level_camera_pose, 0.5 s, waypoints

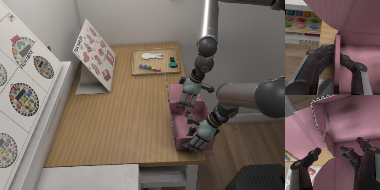R 139 798 999, -31 94 17, -15 13 -98, 50, tips 0 -40 144, 23 70 147, 0 28 146, -23 35 147. L 133 851 778, -59 81 0, 0 0 100, 3, tips 0 19 142, 23 -2 145, 0 -2 144, -23 -2 145. Base. Camera 890, -4 60 80, 100 6 0
R535699500469594517485513402050t500500500i500500500m500500500r500500500 L533713445441581500500500600003t500500500i500500500m500500500r500500500 B500500500

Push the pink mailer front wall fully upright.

R536689512477597500516503401056t500501501i500495500m500508500r500501500 L533714445442581500499500600000t500476489i500516491m500515492r500518490
